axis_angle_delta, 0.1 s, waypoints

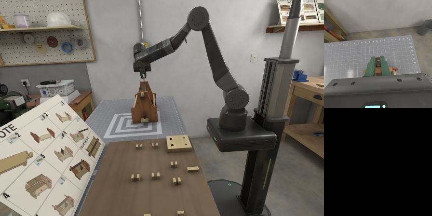R 567 -336 222, 1 -63 -78, -100 -1 0, 12. Base. Camera 479 835 453, -2 -93 -38, -100 4 -5

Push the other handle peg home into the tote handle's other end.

position: 0.0 0.0 -0.6; rotation: -0.89 -0.03 -0.45 0.1; gripper: 0.0
base: 0.0 0.0 0.0
